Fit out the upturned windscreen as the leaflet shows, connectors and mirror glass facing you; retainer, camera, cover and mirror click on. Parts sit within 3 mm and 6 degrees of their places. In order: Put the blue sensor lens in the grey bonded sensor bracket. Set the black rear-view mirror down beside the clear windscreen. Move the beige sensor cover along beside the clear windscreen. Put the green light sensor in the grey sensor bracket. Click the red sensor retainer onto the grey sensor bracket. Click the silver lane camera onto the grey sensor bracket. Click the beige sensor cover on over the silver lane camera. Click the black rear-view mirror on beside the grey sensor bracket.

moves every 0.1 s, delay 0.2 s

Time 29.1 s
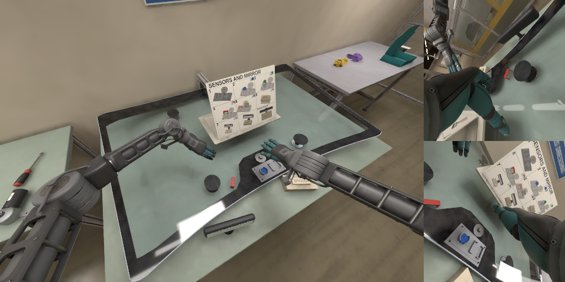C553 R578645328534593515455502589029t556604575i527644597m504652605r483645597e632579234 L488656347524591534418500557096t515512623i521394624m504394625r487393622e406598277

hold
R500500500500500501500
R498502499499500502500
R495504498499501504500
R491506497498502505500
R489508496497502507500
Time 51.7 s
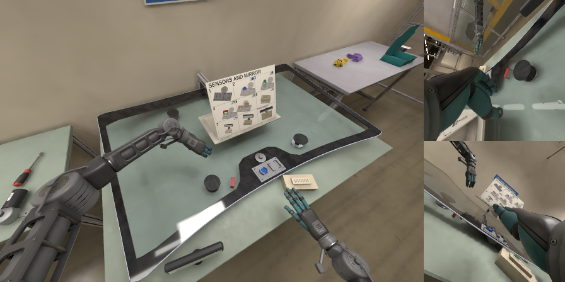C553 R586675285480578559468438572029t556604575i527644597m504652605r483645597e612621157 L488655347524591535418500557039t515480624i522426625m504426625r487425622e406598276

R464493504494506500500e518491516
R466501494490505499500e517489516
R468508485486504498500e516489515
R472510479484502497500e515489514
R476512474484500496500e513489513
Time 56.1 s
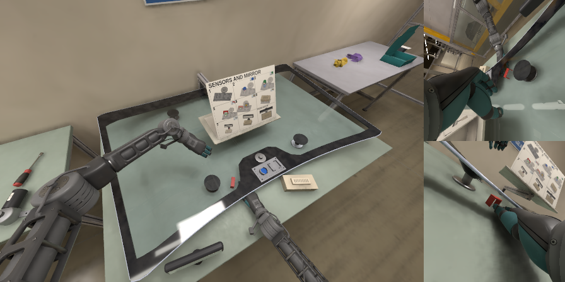C553 R549715307489592538473460588029t556604575i527644597m504652605r483645597e597645193 L488656347524591535418500557039t515480624i522426625m504426625r487425622e406598276

R496502515503500501500
R496501514
R497501509
hold
hold
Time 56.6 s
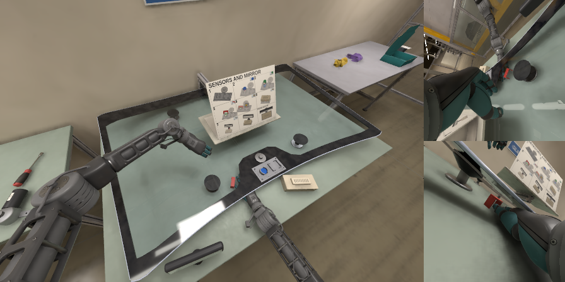C553 R546716314487590542473456586029t556604575i527644597m504652605r483645597e592647198 L488656347524591535418500557039t515480624i522426625m504426625r487425622e406598276

hold
hold
hold
R493500496500497500500
R486500493500493500500
R483500491501488500500
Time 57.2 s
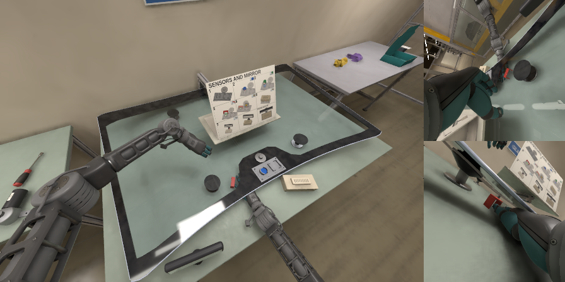C553 R546716314487590542473457586029t556604575i527644597m504652605r483645597e592647198 L488656347524591535418500557039t515480624i522426625m504426625r487425622e406598276

R485499490501484500500
R487500488500482500500
R488500487499482500500
R488500486499482501500
R489500485500482501500
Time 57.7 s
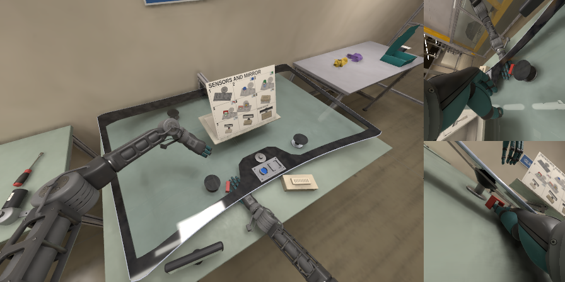C553 R538716308478590538452456576029t556604575i527644597m504652605r483645597e604640208 L488656347524591535418500557039t515480624i522426625m504426625r487425622e406598276

R491500485500482500500
R492500484499482500500
R493500484499482500500
R494501483500482500500
R494501482500482500500
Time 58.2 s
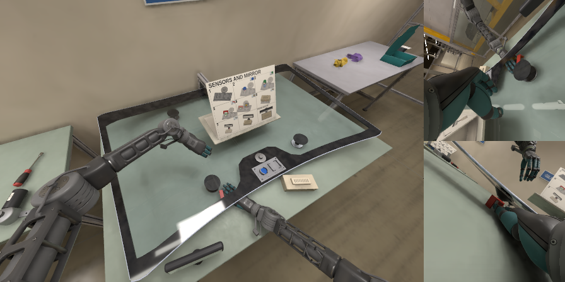C553 R532716300466590528430456557029t556604575i527644597m504652605r483645597e612630220 L488656347524591535418500557039t515480624i522426625m504426625r487425622e406598276

R495500482499482500500e503489517
R497500483499482500500
R498500482499482500500
R499500482500482500500
R500500482500482500500
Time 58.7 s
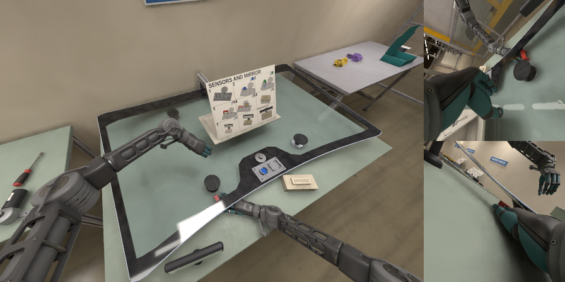C553 R529716290459590516416456531029t556604575i527644597m504652605r483645597e614624229 L488655347524591535418500557039t515480624i522426625m504426625r487425622e406598276

R502500482499483500500
R504500482499486500500
R505500483500491500500
R506501482
R507501482
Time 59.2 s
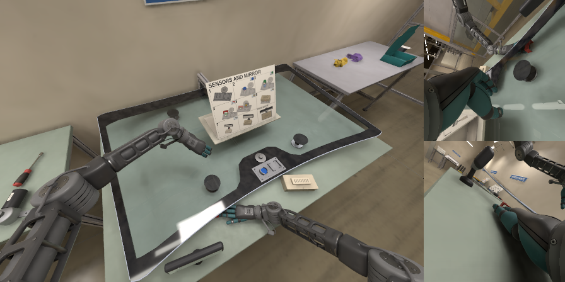C553 R530716280456590503410456506029t556604575i527644597m504652605r483645597e614621233 L488655347524591535418500557039t515480624i522426625m504426625r487425622e406598276

R507500482
R507500484
R507499487
R512494495500500499500
R516486502
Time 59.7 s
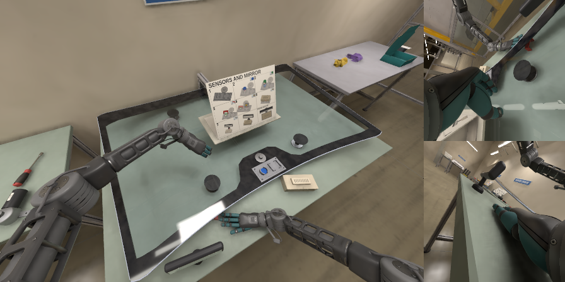C553 R534716271456590503410456504029t556604575i527644597m504652605r483645597e619619227 L488655347524591535418500557039t515480624i522426625m504426625r487425622e406598276

R516475504499500497500
R513467501499500494500
R511463499500500493500
R510465499500500494500
R506478499
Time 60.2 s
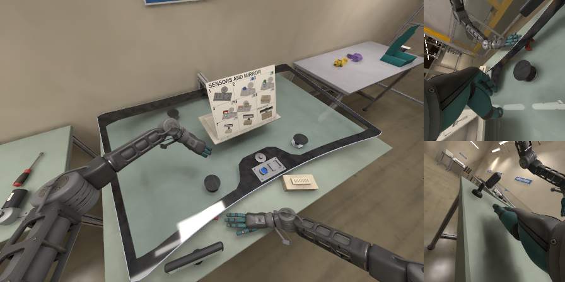C553 R541704271462593502408462505029t556604575i527644597m504652605r483645597e628606226 L488655347524591535418500557039t515480624i522426625m504426625r487425622e406598276

hold
R499500500
hold
hold
hold
